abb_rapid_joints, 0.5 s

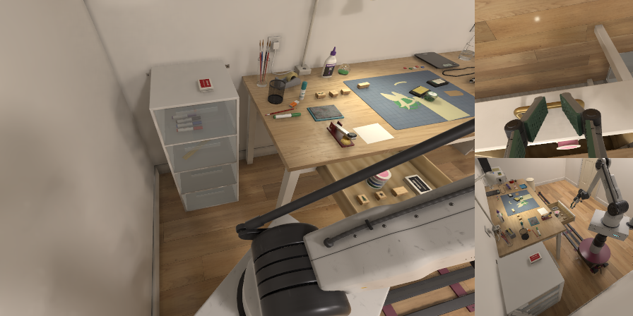R joints 131 53 160 35 94 -95, -248 -532 57, 47 -33 -82, 57 82 0, 20. Torso joints 253. Base. Camera 32 141 780, 45 -50 -74, -75 -66 0
MoveAbsJ [131.3,53.0,160.0,35.0,93.5,-95.3], vmax, fine, tool0;
g_MoveTo 19.8;
Set_torso [252.9];
Set_base [0.0,0.0,0.0];

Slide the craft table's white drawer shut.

MoveAbsJ [130.9,58.7,162.4,34.7,93.3,-95.1], vmax, fine, tool0;
